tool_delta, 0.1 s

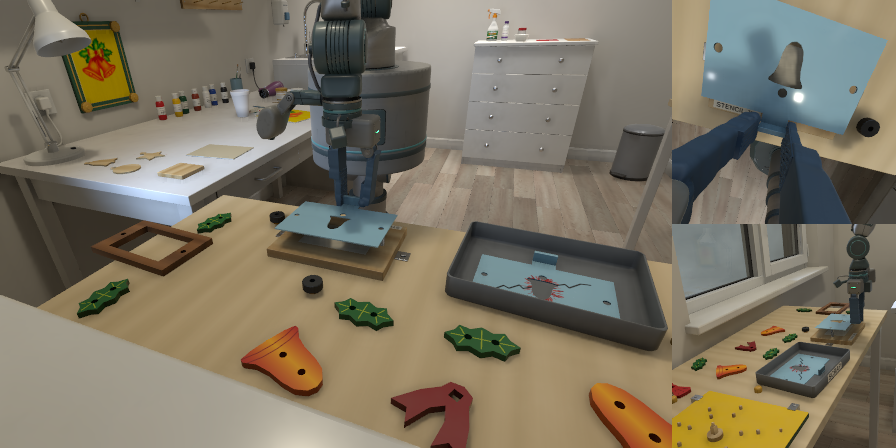R 7 280 635, 0 100 1, -92 0 40, 31. Base. Camera 340, -2 47 89, 100 3 0

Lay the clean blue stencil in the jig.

R496499503500500500470 B500500500
